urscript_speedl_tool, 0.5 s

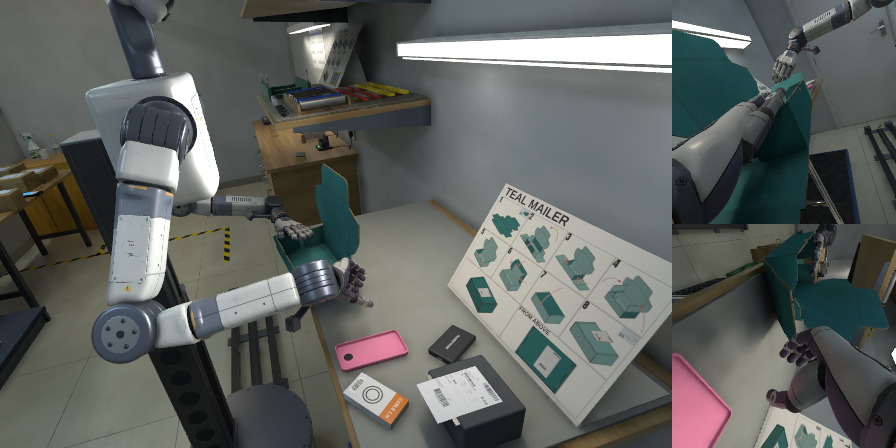R -3 540 691, 66 70 25, -36 1 93, 51, tips 15 14 124, 21 80 125, 4 80 125, -12 81 122, -27 83 109. L -220 617 1045, 16 77 -61, -50 60 63, 30, tips 56 -104 75, 27 -143 97, 4 -154 102, -18 -146 96, -39 -122 86. Base. Camera 1540, -5 45 89, 99 11 0

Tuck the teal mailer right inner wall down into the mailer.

speedl(in_tool([-0.023, 0.059, -0.019, 0.00, 0.00, 0.00]), a=5) # right
rq_move(118) # right
set_thumb([0.000, 0.000, 0.000]) # right
set_index([0.000, 0.000, 0.000]) # right
set_middle([0.000, 0.000, 0.000]) # right
set_ring([0.000, 0.000, 0.000]) # right
set_little([0.000, 0.000, 0.000]) # right
speedl(in_tool([0.000, 0.000, 0.000, 0.00, 0.00, 0.00]), a=5) # left
rq_move(172) # left
set_thumb([0.000, 0.000, 0.000]) # left
set_index([0.000, 0.000, 0.000]) # left
set_middle([0.000, 0.000, 0.000]) # left
set_ring([0.000, 0.000, 0.000]) # left
set_little([-0.002, -0.003, -0.003]) # left
set_base([0.000, 0.000, 0.000])
